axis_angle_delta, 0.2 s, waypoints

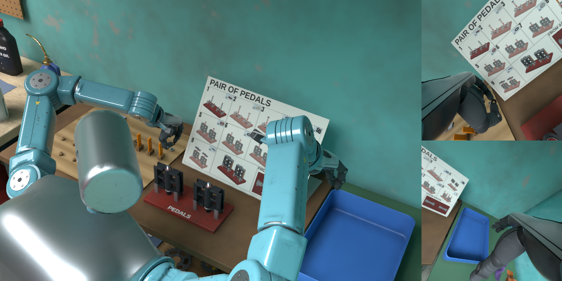R 422 -340 361, 0 0 -100, 97 -26 0, 96, tips 15 -12 123, 21 106 124, 4 106 125. L 554 211 126, 0 0 -100, -98 -17 0, 3, tips 18 -33 106, 19 -59 108, 7 -44 64. Base. Camera -293 -671 1067, 61 52 -60, 66 -75 1

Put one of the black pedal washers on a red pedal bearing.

right position: 0.0 0.0 0.0; thumb: 0.0 0.0 0.0
left position: -1.7 -5.3 0.3; rotation: -0.67 0.64 -0.36 0.3; gripper: 0.0; thumb: 0.0 -0.3 -0.1; index: 0.1 0.3 -0.2; middle: 0.0 0.0 0.0
